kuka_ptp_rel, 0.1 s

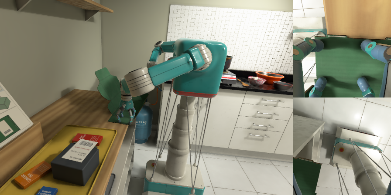R joints 62 70 -94 134 -117 71 114, 270 -291 839, -5 -7 -100, -85 52 1, 126, tips 0 -102 103, 104 0 100, 0 104 100, -104 0 100. L joints 60 52 -82 111 -112 73 117, 377 213 815, 0 0 -100, 73 68 0, 74, tips 0 43 123, 43 0 123, 0 -44 123, -44 0 123. Torso joints 485. Base. Camera 201 1055 1303, 7 -93 -37, -99 -10 7

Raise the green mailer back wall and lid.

R: PTP_REL {A1 -1.88, A2 -2.04, A3 -0.28, A4 1.49, A5 -2.41, A6 1.67, A7 6.92}
L: PTP_REL {A1 -0.03, A2 -0.02, A3 -0.02, A4 -0.08, A5 -0.01, A6 -0.05, A7 -0.06}
L: GRIP(73.3)
